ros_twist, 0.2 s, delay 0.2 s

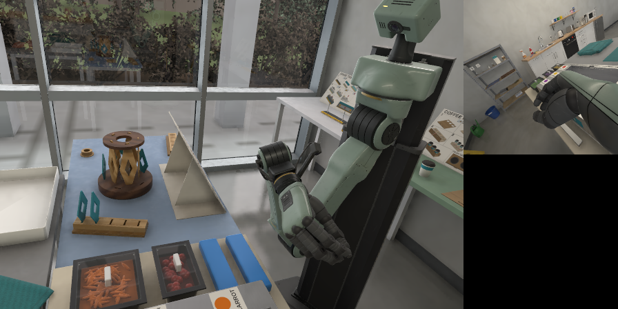R 472 95 1062, -16 87 -47, 98 19 2, 9, tips 19 42 149, 31 70 150, 8 70 150, -13 49 80. Base. Camera 1017 192 1486, -72 -53 -44, -63 77 11

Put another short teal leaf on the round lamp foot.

twist: {linear: {x: 0.000, y: 0.000, z: 0.000}, angular: {x: 0.00, y: 0.00, z: 0.00}}
gripper: {position: 0.009}
thumb: {thumb_x: 0.000, thumb_y: 0.000, thumb_z: 0.000}
index: {index_x: 0.000, index_y: 0.000, index_z: 0.000}
middle: {middle_x: 0.000, middle_y: 0.000, middle_z: 0.000}
ring: {ring_x: 0.000, ring_y: 0.000, ring_z: 0.000}
cmd_vel: {linear: {x: 0.000, y: 0.000}, angular: {z: -0.37}}
